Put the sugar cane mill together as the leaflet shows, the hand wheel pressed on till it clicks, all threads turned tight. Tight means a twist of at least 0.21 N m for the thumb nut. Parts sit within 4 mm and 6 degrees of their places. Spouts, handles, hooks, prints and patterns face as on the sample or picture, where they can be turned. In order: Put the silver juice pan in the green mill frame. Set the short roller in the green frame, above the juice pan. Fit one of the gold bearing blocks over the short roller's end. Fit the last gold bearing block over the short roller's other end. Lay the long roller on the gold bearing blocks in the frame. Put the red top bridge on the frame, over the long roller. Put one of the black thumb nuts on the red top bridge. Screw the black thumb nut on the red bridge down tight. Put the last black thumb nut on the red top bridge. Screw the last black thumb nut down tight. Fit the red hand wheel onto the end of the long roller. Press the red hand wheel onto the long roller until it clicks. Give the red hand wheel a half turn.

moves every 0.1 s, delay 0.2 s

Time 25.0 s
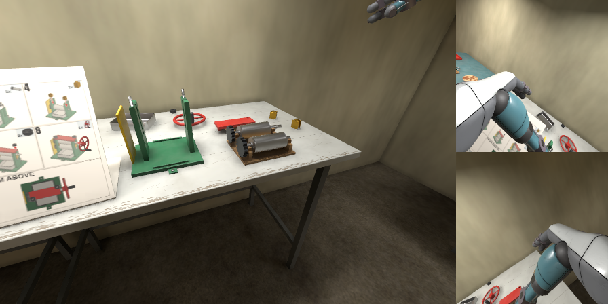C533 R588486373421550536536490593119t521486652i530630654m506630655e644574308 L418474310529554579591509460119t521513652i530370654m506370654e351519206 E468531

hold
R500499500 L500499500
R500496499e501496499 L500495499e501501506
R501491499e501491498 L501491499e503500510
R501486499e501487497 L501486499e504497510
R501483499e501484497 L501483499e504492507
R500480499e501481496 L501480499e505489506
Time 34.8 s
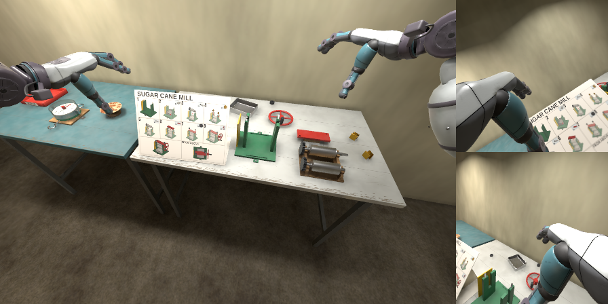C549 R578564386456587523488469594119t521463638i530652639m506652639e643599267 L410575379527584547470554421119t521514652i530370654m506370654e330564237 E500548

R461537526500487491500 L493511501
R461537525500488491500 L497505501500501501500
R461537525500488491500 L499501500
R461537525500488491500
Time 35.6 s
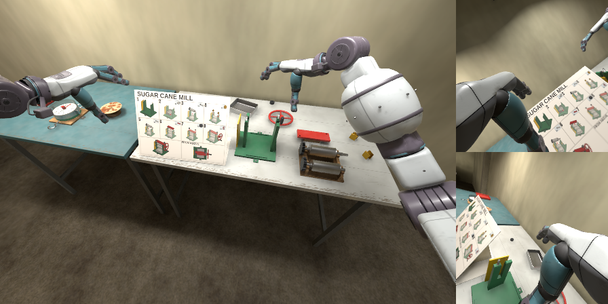C549 R546597408477597508447481583119t521463638i530652639m506652639e619602294 L405583380523585548463553424119t521514652i530370654m506370654e329560234 E500548

R460536525500488491500
R461536524500488491500 L500500500
R464534522500489492500
R470529519501490493500
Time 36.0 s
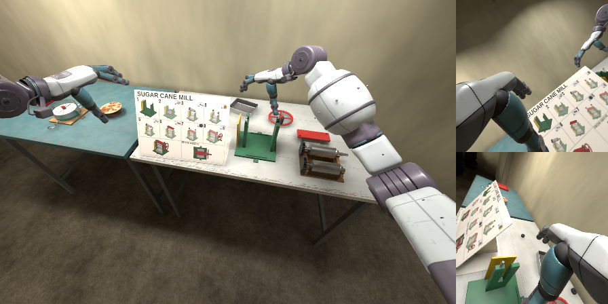C549 R532610417487599504433489573119t521463638i530652639m506652639e608601302 L405583380523585548463553424119t521514652i530370654m506370654e329560234 E500548

R477522515501493494500
R485514510501496496500
R491507505500498498500
R497503502
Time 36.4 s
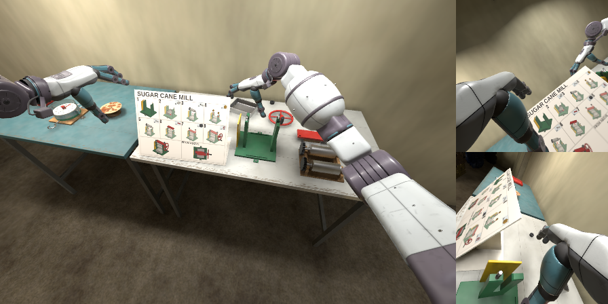C550 R521621424497600502423496564119t521463638i530652639m506652639e593598312 L405583380523585548463553424119t521514652i530370654m506370654e329560234 E500548

hold
R501500500501500500500
hold
R500500500
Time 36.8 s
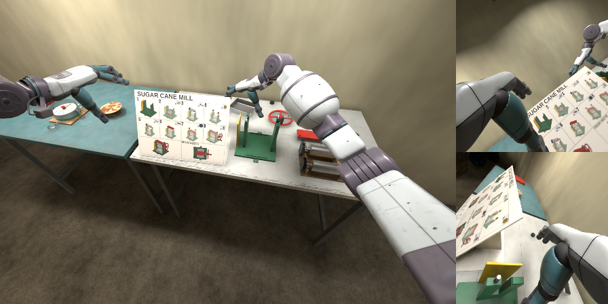C549 R520622425498600502422497563119t521463638i530652639m506652639e591598312 L405583380523585548463553424119t521514652i530370654m506370654e329560234 E500548

B504497501
B512492504
B521485508
B530478511
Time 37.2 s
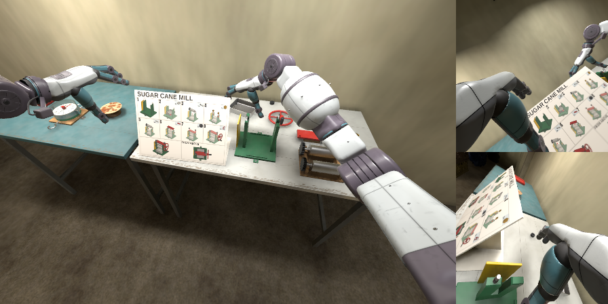C549 R520622425498600503422496563119t521463638i530652639m506652639e592599312 L405582380523584548463554424119t521514652i530370654m506370654e329561234 E500548

B539472513
B545468515
B550466517
B552464519
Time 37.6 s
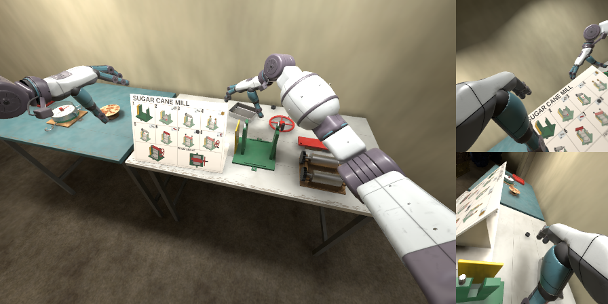C549 R520622425498600503422496563119t521463638i530652639m506652639e592598312 L405582380523584548463554424119t521514652i530370654m506370654e329560234 E500548

B553463519
B551464519
B548466517
B543469515
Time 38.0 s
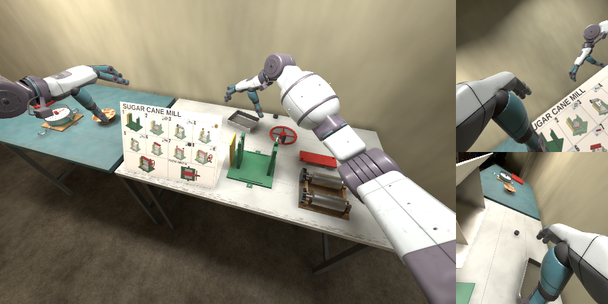C550 R520622425498600503422496563119t521463638i530652639m506652639e590598309 L405583380523585548463553424119t521514652i530370654m506370654e327560232 E500548

B537474513
B529480511
B521486507
B511492504
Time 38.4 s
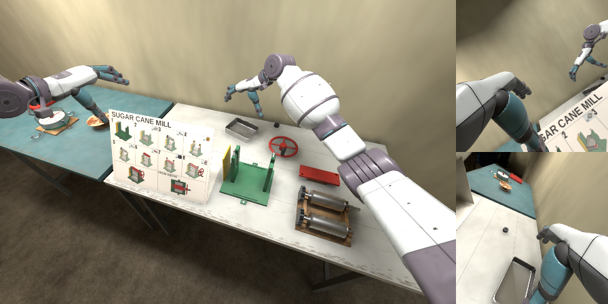C550 R520622425497600502422496563119t521463638i530652639m506652639e590598310 L405583379523585548463553424119t521514652i530370654m506370654e327560232 E500548

hold
hold
hold
hold
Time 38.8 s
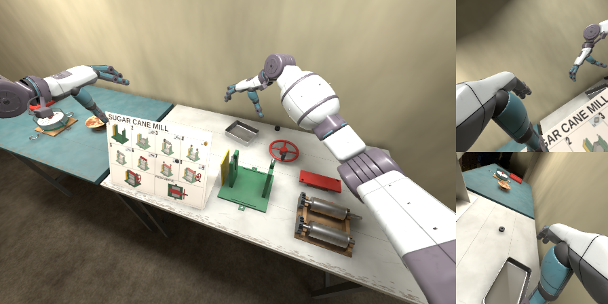C550 R520622425497600503422496563119t521463638i530652639m506652639e591598312 L405583380523585548463553424119t521514652i530370654m506370654e329560234 E500548

hold
hold
hold
hold
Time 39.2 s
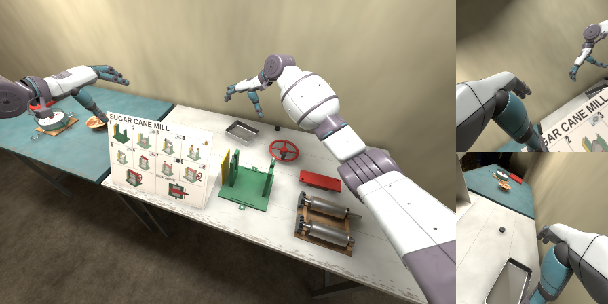C550 R520622425498600503422496563119t521463638i530652639m506652639e591598312 L405583380523585548463553424119t521514652i530370654m506370654e329560234 E500548

hold
hold
R500504500
R500509500
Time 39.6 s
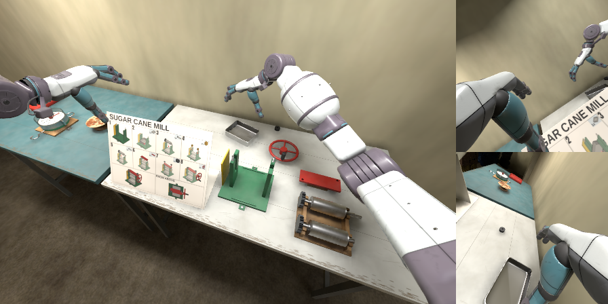C549 R520622425498600503422496563119t521463638i530652639m506652639e592598312 L405582380523585548463553424119t521514652i530370654m506370654e329561234 E500548

R500517500
R500523500
R500532499
R500537499
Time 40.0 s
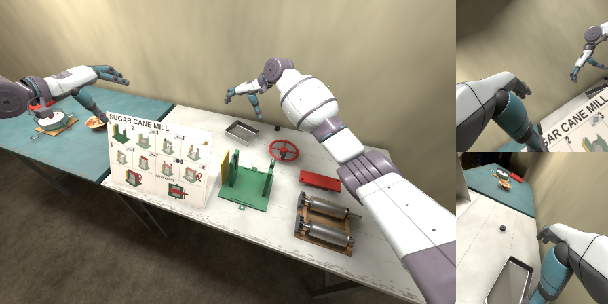C549 R520628425498600503422496563119t521463638i530652639m506652639e591601311 L405583380523585548463553424119t521514652i530370654m506370654e329560234 E500548

R500536499
R500529500
R500521500
R500513500
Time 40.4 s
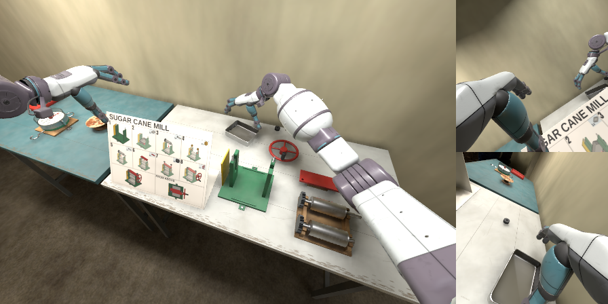C550 R520640425498600502422497563119t521463638i530652639m506652639e590605309 L405583380523585548463553424119t521514652i530370654m506370654e329560234 E500548

R500506499500500500500
hold
R500500500
hold
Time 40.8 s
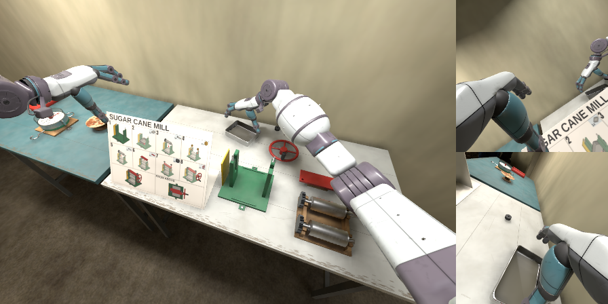C549 R520645425497600503422496563119t521463638i530652639m506652639e589607308 L405582380523585548463553424119t521514652i530370654m506370654e329560234 E500548

hold
R501504501t500502501i500499501m500501500
R502509502t500504502i500496502m500499500
R503516503t500501501i500498501m500499501
R503519504t500501501i500498501m500499500
R502520503500499500500t500507504i500495503m500497501
